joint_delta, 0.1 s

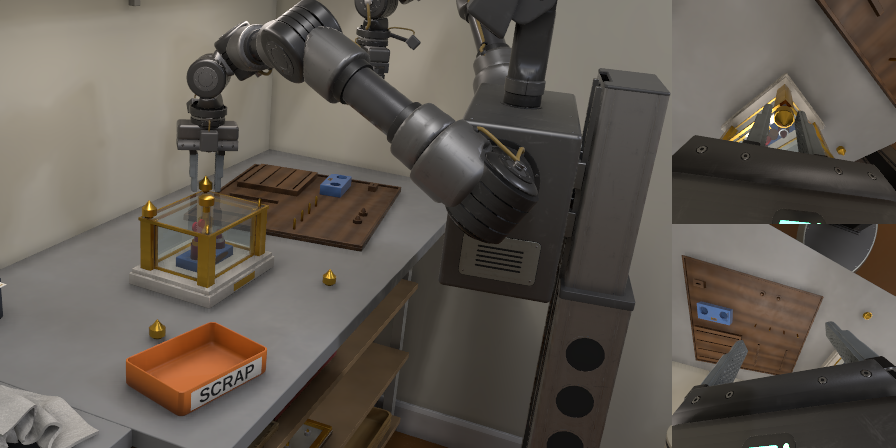R joints 156 41 -119 128 -75 48 143, 366 -286 1083, 0 0 -100, -46 89 0, 110. L joints 121 -15 -133 59 -58 50 -75, 607 -11 944, 1 0 -100, -89 -46 0, 33. Torso joints 603. Base. Camera 47 1338 1423, 20 -91 -35, -97 -25 8

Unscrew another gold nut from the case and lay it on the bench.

R499501500501500499500500 L502495488500511508232500 B500500500
